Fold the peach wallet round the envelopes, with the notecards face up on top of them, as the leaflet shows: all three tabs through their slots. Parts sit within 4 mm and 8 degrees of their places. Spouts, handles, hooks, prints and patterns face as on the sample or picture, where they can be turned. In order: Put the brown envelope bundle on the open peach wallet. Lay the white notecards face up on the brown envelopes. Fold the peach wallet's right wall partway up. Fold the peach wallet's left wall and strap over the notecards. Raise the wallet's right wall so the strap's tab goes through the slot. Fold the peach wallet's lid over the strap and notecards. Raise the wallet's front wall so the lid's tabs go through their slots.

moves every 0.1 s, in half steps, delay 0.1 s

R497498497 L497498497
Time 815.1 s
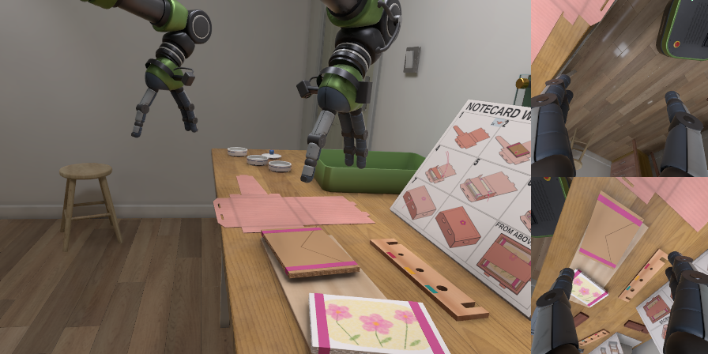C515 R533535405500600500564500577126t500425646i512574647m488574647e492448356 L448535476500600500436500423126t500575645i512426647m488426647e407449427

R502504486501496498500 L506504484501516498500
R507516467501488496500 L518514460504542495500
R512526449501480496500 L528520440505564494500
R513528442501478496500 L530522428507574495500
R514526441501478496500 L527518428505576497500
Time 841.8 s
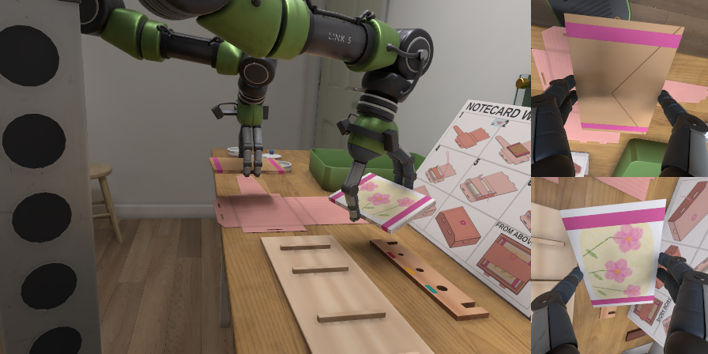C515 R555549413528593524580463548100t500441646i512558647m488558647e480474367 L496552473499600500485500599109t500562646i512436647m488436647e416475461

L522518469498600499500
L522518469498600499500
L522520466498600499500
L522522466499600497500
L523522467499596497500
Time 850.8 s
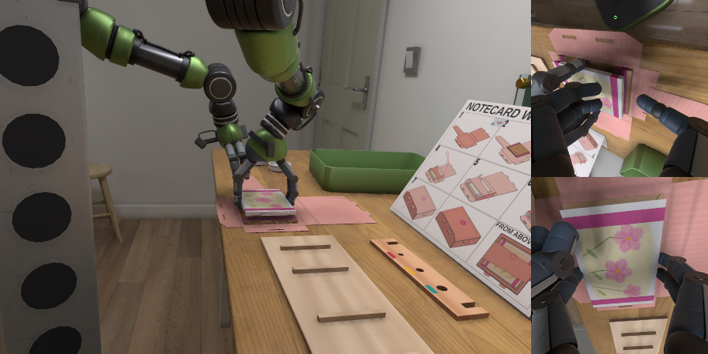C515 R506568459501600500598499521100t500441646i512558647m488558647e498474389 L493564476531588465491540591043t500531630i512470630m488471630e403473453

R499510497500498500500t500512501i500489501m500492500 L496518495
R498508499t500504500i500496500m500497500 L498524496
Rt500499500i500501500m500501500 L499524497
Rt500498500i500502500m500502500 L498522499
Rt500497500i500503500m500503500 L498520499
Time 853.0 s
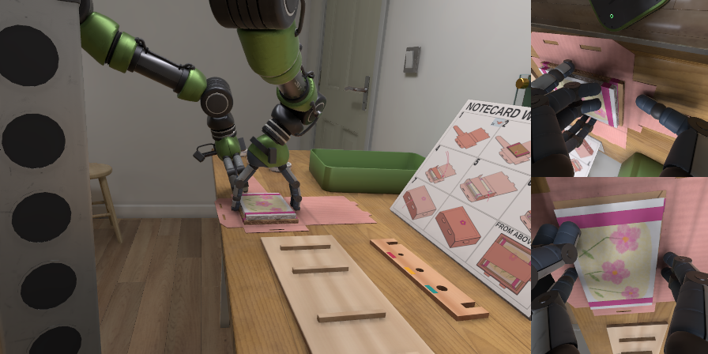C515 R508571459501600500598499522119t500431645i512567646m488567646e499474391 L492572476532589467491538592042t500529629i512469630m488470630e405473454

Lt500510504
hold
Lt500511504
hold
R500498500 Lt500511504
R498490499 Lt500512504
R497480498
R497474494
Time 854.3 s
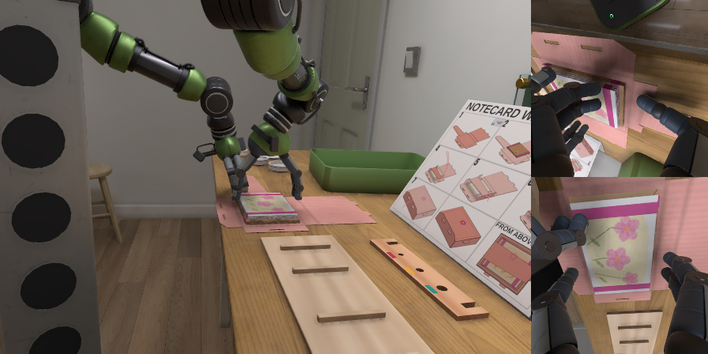C515 R508563456501600501597499524117t500432645i512567646m488567646e497475385 L492572476532589467491538592044t500530629i512469630m488470630e405473454

R494494483506452506500t500503501i500498501m500497501 Lt500513504
R493500480508450507500t500507501i500494501m500494501 Lt500514504
R494502478508450507500t500504500i500496500m500496500
R492502477508450507500m500497499
R492502477506450506500t500502499i500498499m500497499
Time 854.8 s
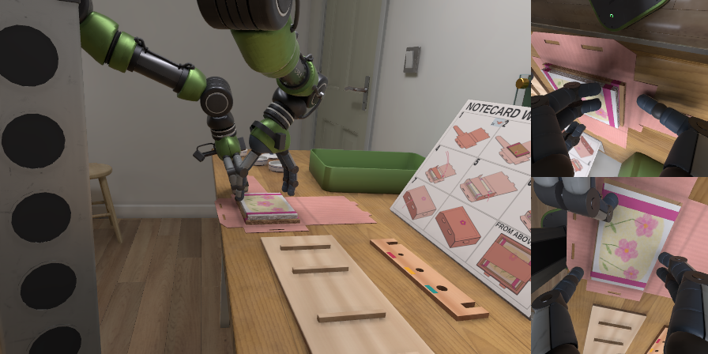C515 R506562452495600506580501560102t500440646i512560647m488559647e496475383 L492572476532589467491538592044t500531629i512469630m488470630e405473454

R492500477507450504500t500503499i500497499m500496499
R494498478511450504500t500504500i500496500m500496500 Lt500514504
R492496477515452502500t500504500i500495500m500495500 Lt500515504
R492498477515452502500t500505500i500495500m500496500
R492498477513450501500t500503500i500498500
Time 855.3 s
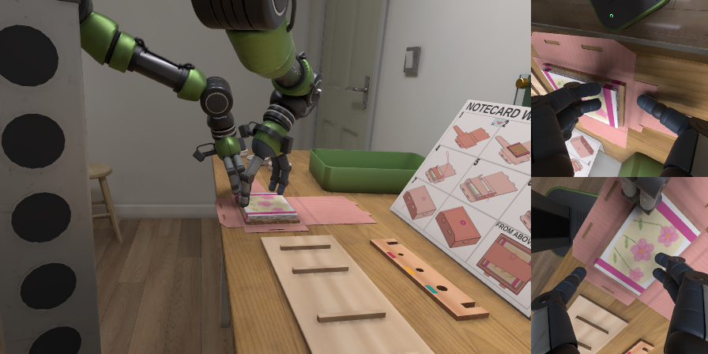C515 R504561447488599512551496586092t500445646i512555647m488554646e494475378 L492572476532589467491538592044t500531629i512469630m488470630e405473454

R491500479511448501500t500508500i500494500m500493500
R491502479511448501500t500505500m500494500
R493504480507448504500t500505500i500495500
R493506480504448505500i500498500
R493506480504448505500t500507500i500495500m500494500 Lt500515504
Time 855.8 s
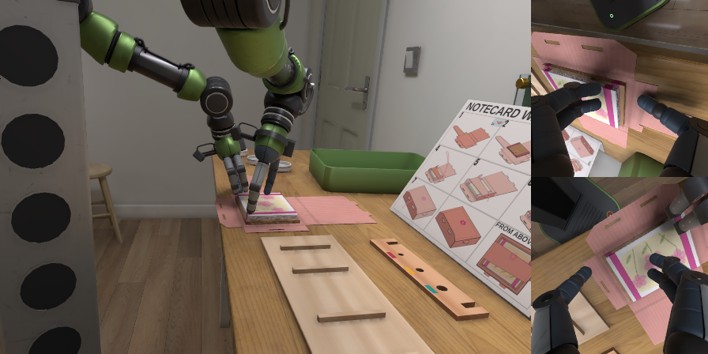C515 R502562442481597514513489599078t500452646i512548647m488547646e493475374 L492572476532589467491538592045t500531629i512469630m488470630e405473454

R493506480510448503500t500505497i500495499m500494497
R492504477514448503500t500504495i500495497m500495496
R492502477517450503500t500503493i500494493m500496493
R493500480518450501500t500502497i500497497m500499498
R493502480518450501500t500504500i500497500m500498500
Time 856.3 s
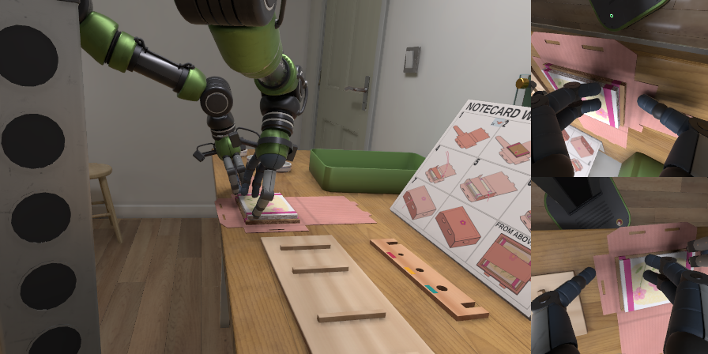C515 R500563436472595513473479594063t500459640i512540642m488539641e491475367 L492572476532589467491538592045t500531629i512469630m488470630e405473454

R493502480520450502500t500503496i500497496m500497496
R492502477520450502500t500502499i500498499m500498499 Lt500515504
R492502477520448502500t500505499i500497499m500497499
R492502477518448501500t500503493i500497493m500497493
R493502480517450503500t500502493i500497493m500497493
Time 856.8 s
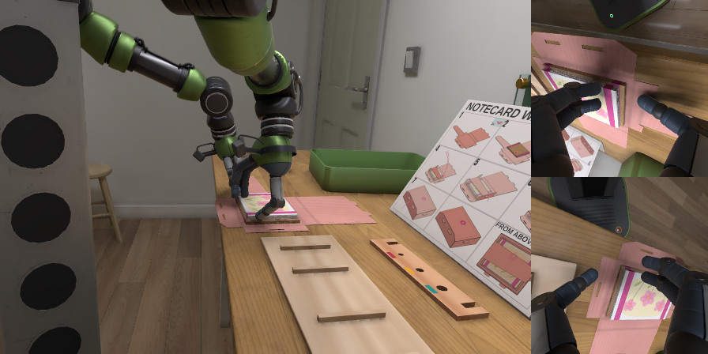C515 R499563432466593515442467574057t500463638i512537640m488537640e489474359 L492572476532589467491538592045t500531629i512469630m488470630e405473454

R493506480517454503500t500501493i500498493m500498493
R495522488512468502500t500503496i500497495m500498496
R499540495t500503499i500499499m500498499
R500544500t500502499i500498498m500498499
R501536503
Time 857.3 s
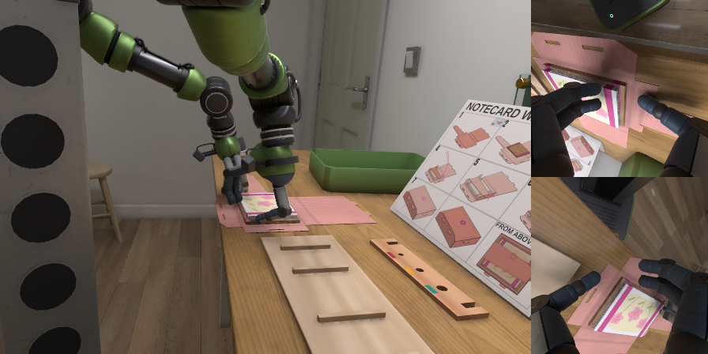C515 R497568428460591513423459549046t500468630i512532632m488531631e488473354 L492572476532589467491538592045t500532629i512469630m488470630e405473454

R501524503i500499499
R499518502
hold
R499506502
hold
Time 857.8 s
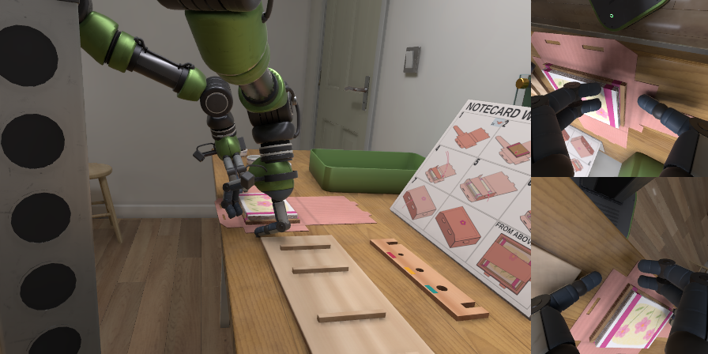C515 R497572428460591513423459550044t500469629i512531630m488530630e489473356 L492572476532589467491538592045t500532629i512469630m488470630e405473454

hold
Rt500499501
Rt500498501
R499502511
R495504520
R495504525
R495502525
